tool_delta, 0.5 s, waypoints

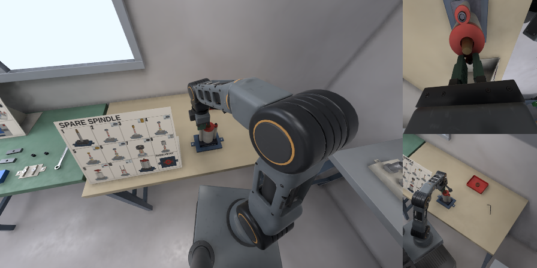R -2 478 394, 1 100 0, 25 0 -97, 15. Base. Head 5 54. Camera 633, 0 81 59, 100 0 0

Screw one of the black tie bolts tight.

R500500500501500371485 B500500500
